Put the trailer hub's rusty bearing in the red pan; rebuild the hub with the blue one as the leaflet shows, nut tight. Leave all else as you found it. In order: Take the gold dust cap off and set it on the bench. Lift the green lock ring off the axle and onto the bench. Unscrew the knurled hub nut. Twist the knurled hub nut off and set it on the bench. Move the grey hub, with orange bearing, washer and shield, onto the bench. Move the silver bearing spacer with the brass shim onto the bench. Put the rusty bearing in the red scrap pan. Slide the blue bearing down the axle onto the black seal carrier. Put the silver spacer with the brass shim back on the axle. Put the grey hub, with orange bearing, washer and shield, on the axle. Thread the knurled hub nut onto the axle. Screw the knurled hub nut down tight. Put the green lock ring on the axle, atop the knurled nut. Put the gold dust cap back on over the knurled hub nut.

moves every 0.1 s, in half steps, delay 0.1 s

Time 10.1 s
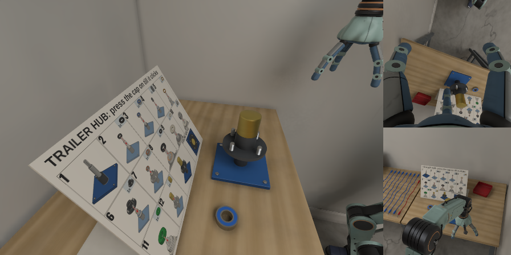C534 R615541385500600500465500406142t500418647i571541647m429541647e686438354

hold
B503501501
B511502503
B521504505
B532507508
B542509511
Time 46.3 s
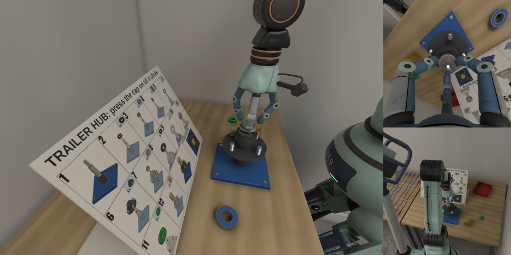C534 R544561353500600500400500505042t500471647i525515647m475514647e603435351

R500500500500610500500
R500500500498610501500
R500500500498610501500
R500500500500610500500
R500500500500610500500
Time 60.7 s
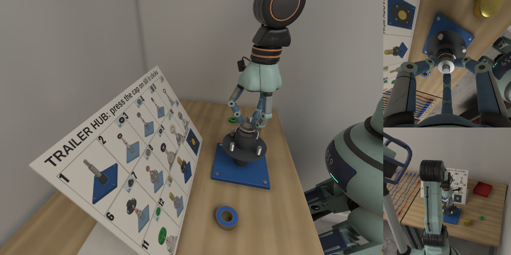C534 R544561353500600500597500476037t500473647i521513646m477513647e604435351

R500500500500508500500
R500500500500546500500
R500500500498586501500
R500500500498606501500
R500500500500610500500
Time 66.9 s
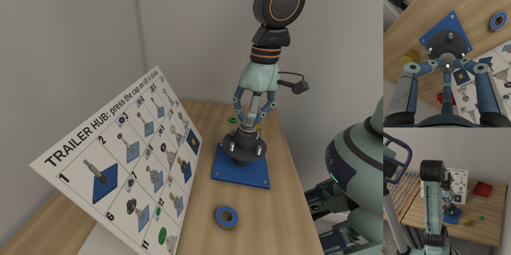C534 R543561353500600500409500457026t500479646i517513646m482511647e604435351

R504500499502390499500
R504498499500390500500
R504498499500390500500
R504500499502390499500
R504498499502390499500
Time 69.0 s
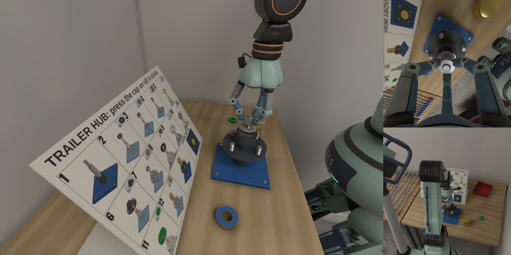C534 R543558353500600500597500476026t500478647i518510646m483510646e606434351

R502472499m517487489
R502470493500504500500
R502472485500508500500
R505490466500514500500
R506514447499518498500
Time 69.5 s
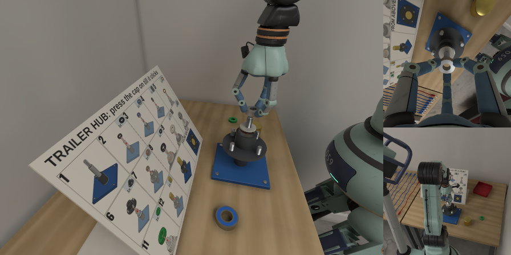C534 R544551351499600500596501472026t500478647i518510646m483510646e611432350

R509536431499522498500
R511550421500528500500
R512560417498530501500
R514568419498530501500
R511572421497530500500
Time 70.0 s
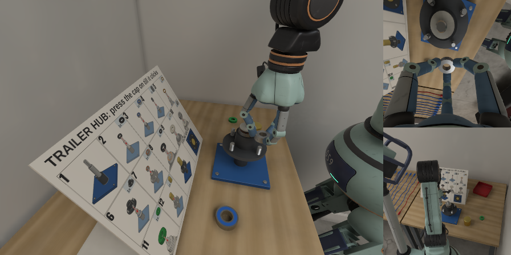C534 R547563331500600501587501450026t500478647i518510646m483510646e601436345

R511576424497532500500t500518491i484486490
R510578430498532501500
R510580435498530501500
R508580448497528500500
R505574461497524500500i484487490m516487490
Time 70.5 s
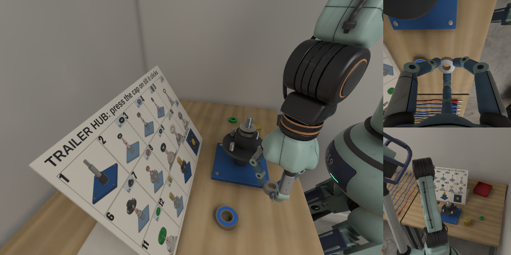C534 R550584312500600501569501427026t500477647i519510646m483509646e584446332

R503560479498518501500
R502544490498512501500
R500532497
R500524500500502500500t500514494i488490493m512490493
Rt500505498i496497498m504496498
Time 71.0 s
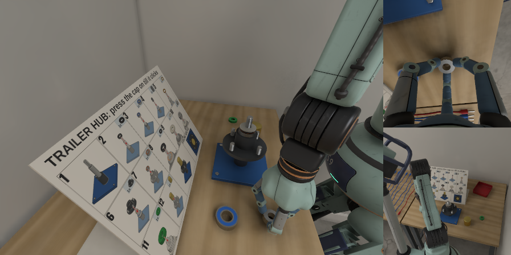C534 R551598307500600500559500420026t500477647i519510646m483509646e576454326

Rt500499500i501500500m499501500
Rt500497500i503501500m497502500
Rt500495500i504502500m496502500
Rt500491499i509505500m490505500
Rt500493499i507505500m492505500
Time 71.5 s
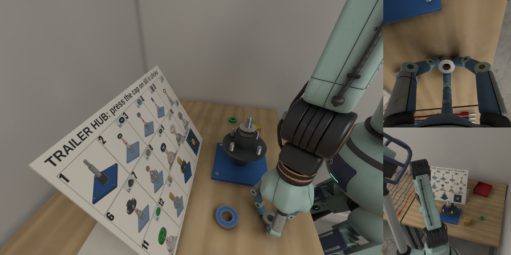C534 R551599308500600500559500419033t500474647i521511646m480511646e576454326

Rt500497500i504503501
hold
hold
R500480500t500499500i501501500m498501501
R498454501500504500500t500497500i502502500m497502501
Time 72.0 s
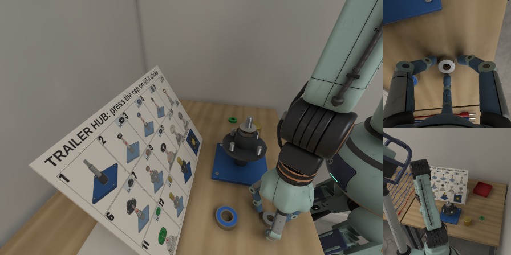C534 R551598308500600500559500419048t500468647i528515647m472516646e577453327

R494432508500508500500
R486418518500512500500t500497500i503502500m497502500
R478412530500516500500
R473410542500518500500t500497500i503502500m497501500
R471414555500518500500m498501500
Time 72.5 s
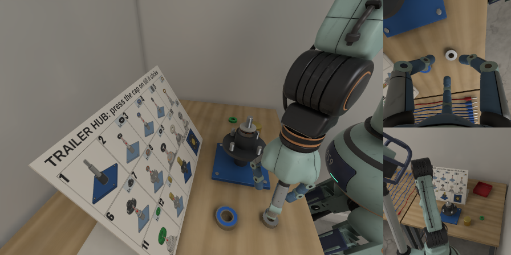C534 R548580311499600500552500414056t500464647i531518647m469518647e588443334

R472420562502516499500t500497500i503501500m498501500
R477426571502516499500i502501500
R482430577502518499500t500497500i502501500m497502500
R488436583500518500500i502501500m498501500
R497444588502518499500t500498500i502502500m497502500
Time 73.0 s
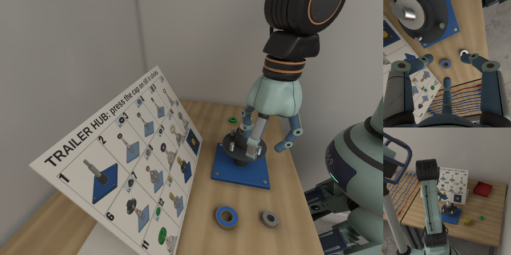C534 R541558329500600500537500407063t500460647i534519647m466519647e602435345

R506458585502516499500
R512474580503514500500t500498500i502501500
R514500565503512500500
R513526545502510499500
R509550522502506499500
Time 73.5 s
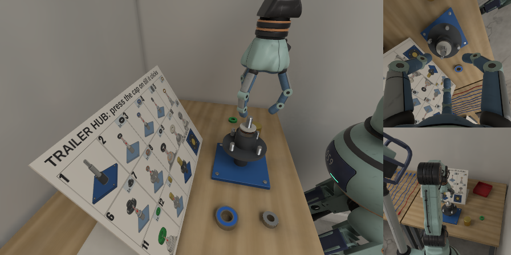C534 R543549350499600500523500403069t500458647i536521647m464521647e611432350

R502568506503504500500
R500574500
R500572500
R500556500
R500538500
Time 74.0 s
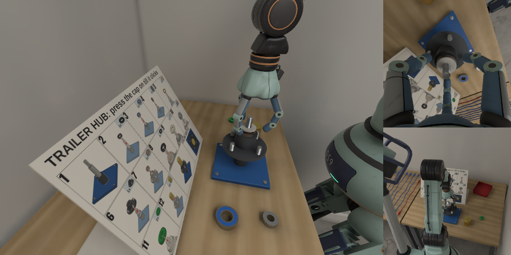C534 R544566353500600500520500402069t500457647i537521647m463521647e599436351

R500518500
hold
R500500500
Rt500505500i495498500m504497500
hold
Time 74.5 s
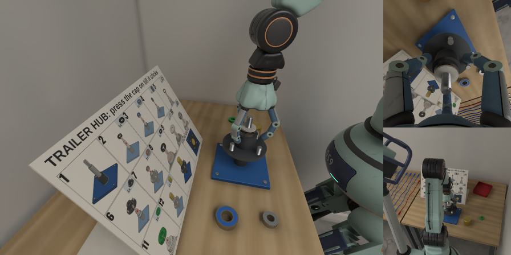C534 R544571353500600501520501402068t500458647i536521647m464521647e595438352

Rt500505500i495497500m505497500
Rt500506500i495497500m505497500
Rt500506500i495497500m505497500
Rt500506500i495497500m501500500
Rt500500499i498499500
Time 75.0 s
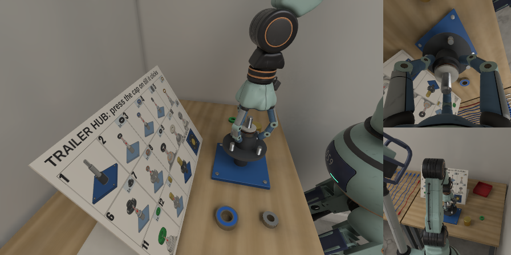C534 R544571353500600501520501402054t500465647i529517647m469518647e595438352

Rt500517494i480488492m521488492
Rt500532485i463478477m539477477
Rt500542476i454473462m549472461
Ri455474463m548472462
Rt500540477i457475465m546472463
Rt500539478m546471463
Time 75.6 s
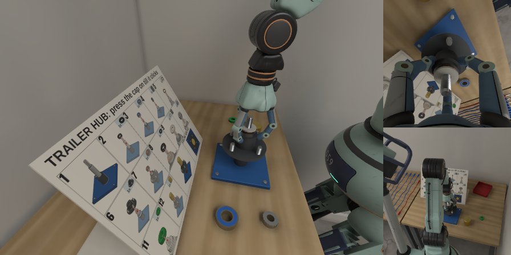C534 R544572353500600500520500402048t500468646i526515645m472518646e595439352

hold
hold
R500488500
R500482500
R500470500
R500458500
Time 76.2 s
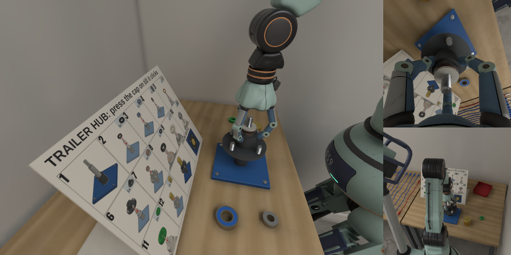C534 R544570353500600500520500402048t500468645i526515645m471518646e597438352

R501436502
R501426502
R502428499i456475465m545470463
R502434499
R500430500
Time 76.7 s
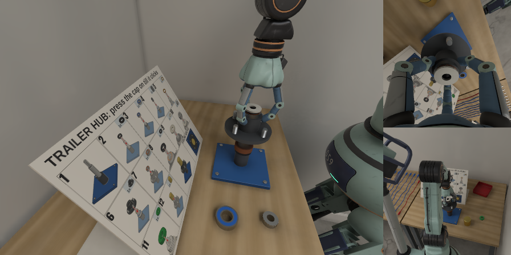C534 R544554353500600501520501402048t500468645i525516645m471517646e609433351

R500430500
R498434504
R495440512
R487454533
R477472555
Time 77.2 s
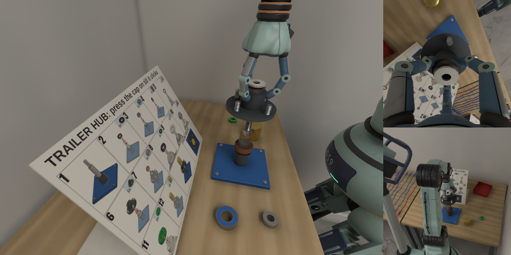C534 R543541355500600501520501402048t500468645i525516645m471517646e616431350

R465494576
R460512588500500500500
R458524595
R459530595
R460536591
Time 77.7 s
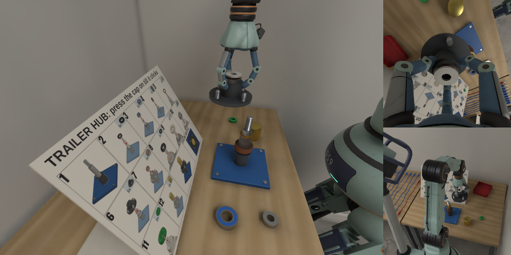C534 R533544377501600499520499402048t500468645i525516645m471517646e605435355

R462540590
R462544587
R461548585
R464552583
R465556579
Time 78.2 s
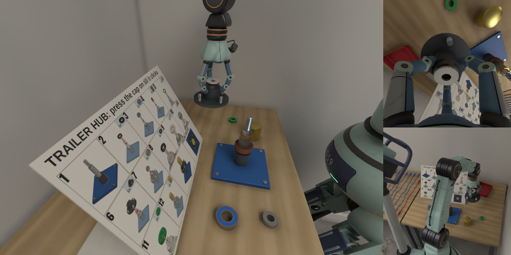C534 R521561404501600499520499402048t500468645i525516645m470517646e584448371

R467564574i458474466m546470463
R470570566
R478570551
R485564534
R492550518i457474465m547473464
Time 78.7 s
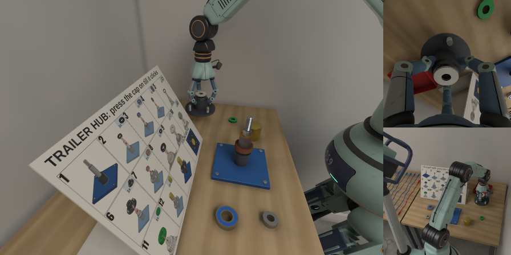C534 R514579419501600499520499402048t500468645i525516645m470517646e574462381

R495534507
R498510501
R502496499
hold
hold
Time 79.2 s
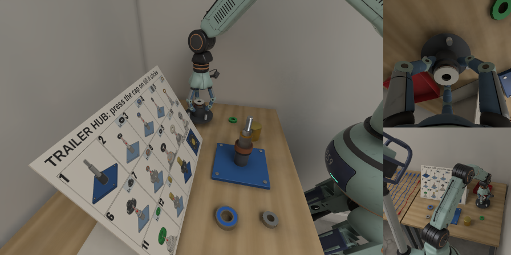C534 R513587421500600500520500402048t500468645i525516645m471518646e570468385

R502496499
R502502499
R502506499
R500512500t500531485i465479476m538476476
Rt500511497i486492495m515491495
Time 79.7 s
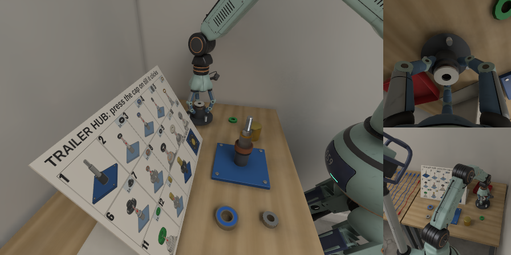C534 R513590421500600500520500402048t500468645i525516645m471517646e569470385

Rt500499500i501501500m499501500
Rt500497500i502502500m498502500
Rt500497499i504503500m496503500
Rt500492500i510506500m493504500
Rt500491500i510505501
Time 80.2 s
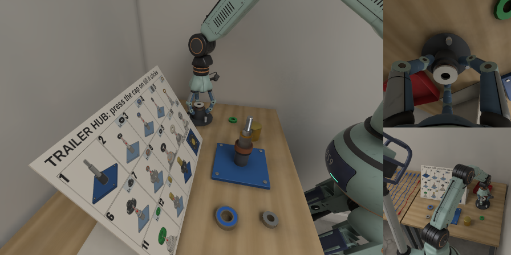C534 R513590421500600500520500402057t500463646i529518646m467520647e569470385

Rt500494501i507503501m496501500
Rt500499500m499500500
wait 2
Rt500501500
R500496500t500499501i501500500m499500500
R500478500
R499456498t500499500
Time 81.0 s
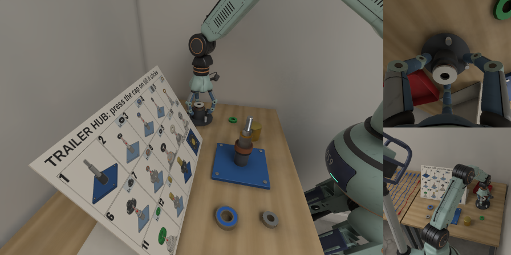C534 R513589421500600500520500402071t500456647i537522647m462522647e569469385

R500438497
R505430490t500501500i499499500m501500500
R515426471t500506499i493496499m507496499
R523428448t500504500i498498500m503499500
R531436430t500505499i494496499m506496499
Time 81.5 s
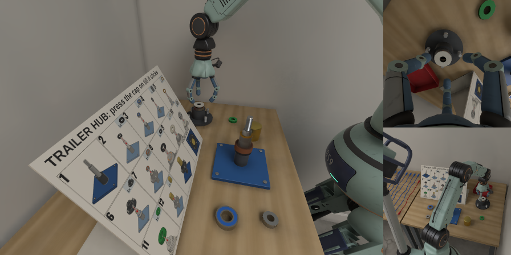C534 R515574418500600500520500402069t500457647i536521647m463521646e575460380

R535444419t500501500i500500501m501500500
R538454413t500505500i493496499m506496499
R540458409t500499500i500501500m499500500
R541462408t500504500i494497499m505497500
R542466405t500500501i500500501m499501500
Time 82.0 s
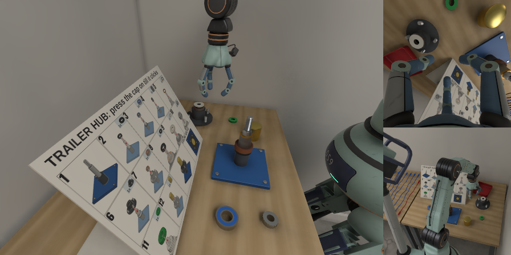C534 R524559396499600501520501402056t500463646i530517646m469518646e588444366

R542472405t500505500i494496499m505497500
R543474404t500502500i501500500m500500501
R543478404t500505499i494497498m506497499
R543484404t500499500i501501500m500501500
R538494413t500505499i494497499m506497498
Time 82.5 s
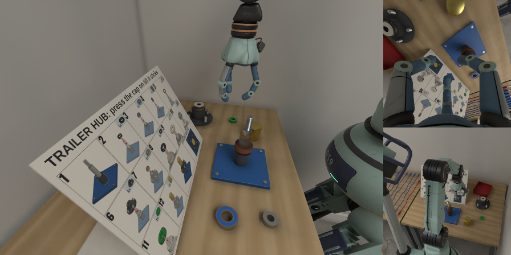C534 R537551368499600501519501402047t500467646i526515645m473516646e607434353

R532504427t500499501i502501501m499501501
R522520449t500504499i495497499m505497499
R512536471t500499500i503502501m497501501
R504554489m498501501
R500568497t500499501
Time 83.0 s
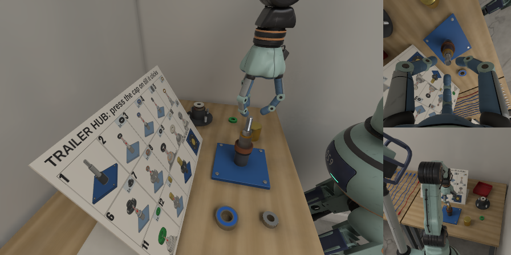C534 R544556353500600501520501402043t500469646i525514646m475515646e606434351

R497572500
R500570500
R500556500
R500538500
R500520500
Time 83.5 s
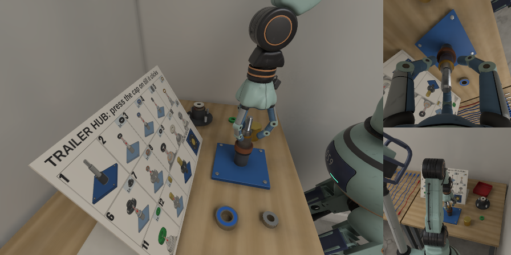C534 R544573353500600500520500402047t500468647i527516646m473516647e593439352

hold
hold
Rt500505500i496498500m504497500
hold
Rt500505500i496497500m505497500
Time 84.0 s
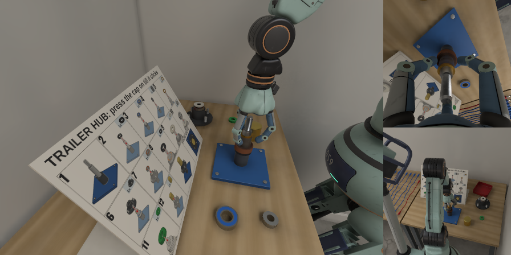C534 R544574353500600500520500402043t500471647i526515646m474515647e593440352

Rt500505500i496497500m505498500
Rt500505500i496497500m505498500
Rt500505500i496498500m505497500
Rt500500499i496498500m500499500
Ri496498500
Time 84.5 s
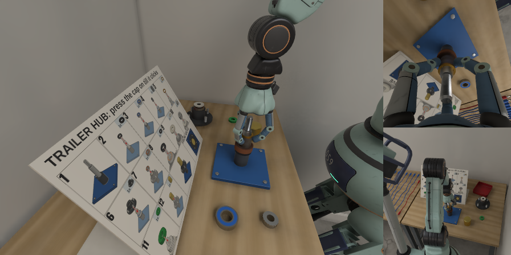C534 R543574353500600500520500402031t500477647i520512647m479512647e593440352

Rt500505498i496497498m507496497
Rt500512496i490494494m515492493
Rt500514495i487493493m518490492
Rm516490492
Rt500512496
Rm515490493
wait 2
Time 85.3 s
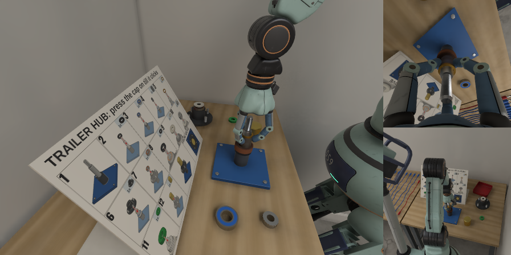C534 R543574353500600500520500402028t500479646i519511646m481512647e593440352

R500494500
R500488500
R502480499
R502474499
R500458500
R502444499m515489492
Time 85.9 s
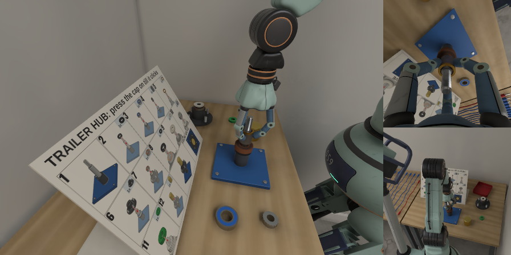C534 R543570353500600500520500402028t500478647i519511646m481512647e598437351

R502436499
R503434500
R500434500
R498438501t500513494i485492492m517488491
R496454511t500515493i483491491m519487489
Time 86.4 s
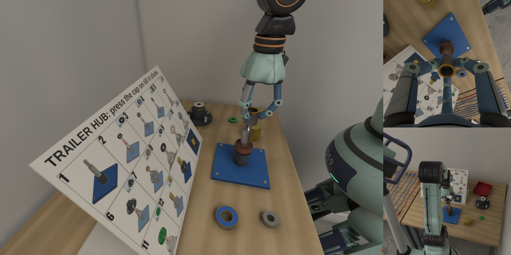C534 R544552353500600500520500402028t500478647i519511646m481512647e611432351

R494476524t500517492i481490490m520486488
R490502540
R488522556
R483540568
R481552575
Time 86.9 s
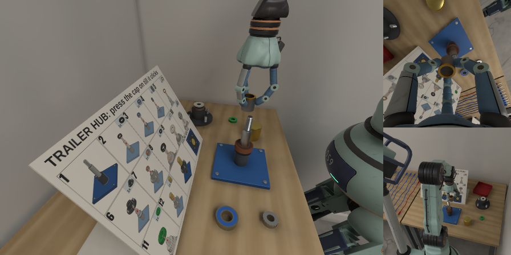C534 R542550362500600500520500402027t500479646i518511646m481512647e609433352

R482562577
R484566575
R484570573
R486572569
R486576566
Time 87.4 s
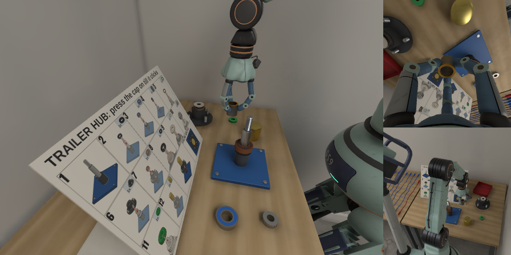C534 R537567382500600499520499402027t500479646i518511646m481512647e593441361

R486580560
R490576546
R492568534
R495554518
R498538507
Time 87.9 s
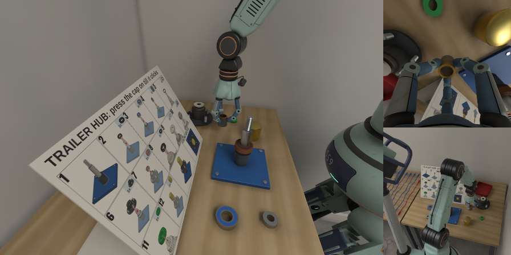C534 R534587396500600499520499402027t500479646i518511646m481512647e579453373

R501520502
hold
hold
hold
R499506498
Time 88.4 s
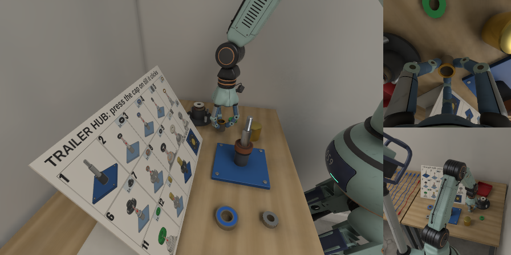C534 R534592397500600500520500402027t500479646i518511646m481512647e576456374

R500512500
R500514500
R500514500t500512494i486492493m516489491
Rt500504498i495497498m506496497
Rt500499500i501501500m499500500
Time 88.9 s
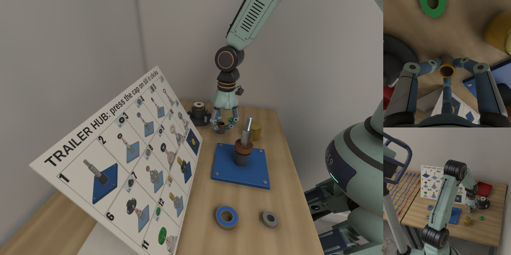C534 R534595397500600500520500402027t500479646i518511646m481512647e574458375

Rt500497500i502502500m497501500
Rt500495500i504502500m496502500
Rt500490500i509505500m492504500
Rt500492500i507504500
Rt500496500m496502499
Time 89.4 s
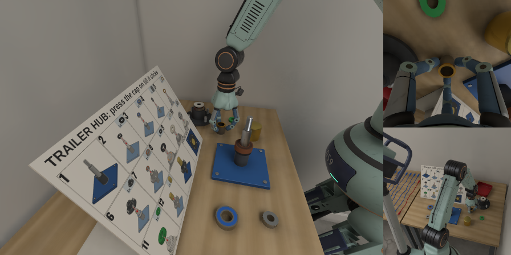C534 R534595397500600500520500402043t500470646i525515646m475515647e574458375

hold
hold
hold
R500480500t500498500i501501500m499501500
R502456499i502501500m498501500
R502434493t500498500
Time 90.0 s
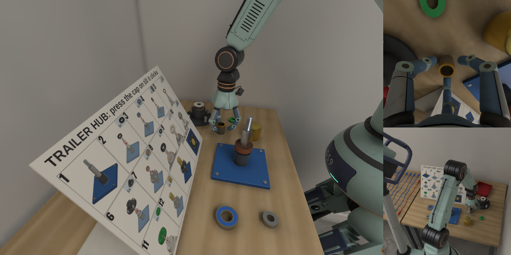C534 R534594397500600500520500402049t500468646i528516646m472516646e575457375

R504422483t500498500i502501500m497501500
R508418464t500498500
R512420447t500497500i502501500m498501500
R514424434
R517428429t500497500i503501500m498502500
